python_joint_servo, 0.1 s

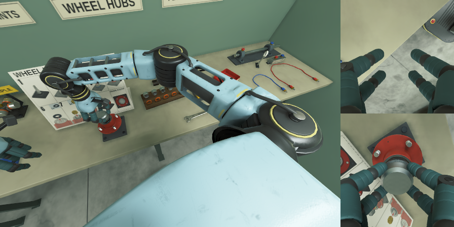R joints 88 -1 -90 66 -92 90 111, 494 65 140, 0 0 -100, -71 71 0, 26, tips 19 -21 130, 19 21 131, -19 20 130, -19 -21 131. L joints 111 69 -108 112 -82 89 -109, 437 304 186, 0 0 -100, -87 -50 0, 36, tips 19 26 131, 19 -26 131, -19 -26 131, -19 26 131. Torso joints 735. Base. Head -35 58. Camera 111 -37 571, 43 -30 -85, -57 -82 0
right.servo_j([1.540, -0.015, -1.565, 1.144, -1.604, 1.562, 1.943])
right.gripper.move(0.026)
right.move_thumb(0.019, -0.021, 0.130)
right.move_index(0.019, 0.021, 0.131)
right.move_middle(-0.019, 0.020, 0.130)
right.move_ring(-0.019, -0.021, 0.131)
left.servo_j([1.944, 1.207, -1.888, 1.953, -1.439, 1.553, -1.896])
left.gripper.move(0.036)
left.move_thumb(0.019, 0.026, 0.131)
left.move_index(0.019, -0.026, 0.131)
left.move_middle(-0.019, -0.026, 0.131)
left.move_ring(-0.019, 0.026, 0.131)
torso.move(0.735)
base.move(0.000, 0.000, 0.000)
head.move(-0.603, 1.013)

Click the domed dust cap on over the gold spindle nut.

right.servo_j([1.518, -0.014, -1.581, 1.144, -1.618, 1.539, 1.945])
right.gripper.move(0.011)
right.move_thumb(0.018, -0.006, 0.126)
right.move_index(0.022, -0.005, 0.119)
right.move_middle(-0.016, -0.004, 0.119)
right.move_ring(-0.016, 0.005, 0.119)
left.move_middle(-0.019, -0.025, 0.131)
left.move_ring(-0.019, 0.025, 0.131)
head.move(-0.602, 1.013)
